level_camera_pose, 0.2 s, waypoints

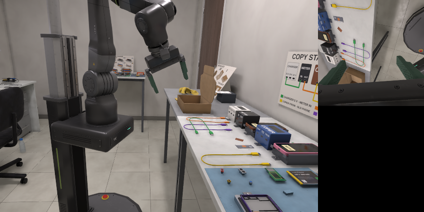R 48 115 720, 35 88 33, -89 42 -19, 110. Base. Camera 382, 1 27 96, 100 -4 0
R512529430535588533411542481110 B500500500

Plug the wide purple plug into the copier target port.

R515527435531592524418539458110
